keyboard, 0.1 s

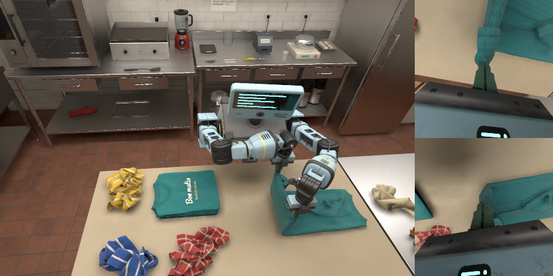R 391 983 860, 0 100 -1, 99 0 12, 2. L 415 981 604, 0 100 -1, 99 0 11, 2. Base. Camera 2004, 2 67 75, 100 -3 0

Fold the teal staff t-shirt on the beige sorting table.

R> x2 L> x2 B 0 14 0.0
